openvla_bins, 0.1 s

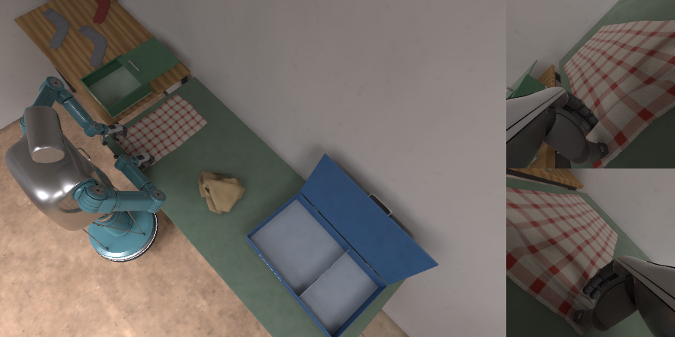R -620 -27 1966, -4 40 91, 71 -63 31, 29, tips 15 23 125, 21 66 126, 4 68 125. L -793 -191 2030, -4 40 91, -71 63 -31, 31, tips 15 -21 124, 21 -67 126, 4 -67 125. Base. Camera 1827, 4 -41 -91

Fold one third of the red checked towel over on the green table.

128 128 128 128 128 128 52 128 130 128 128 127 127 128 128 128 128 128 128 128 128 128 58 128 128 128 128 129 128 128 129 128 128 128 128
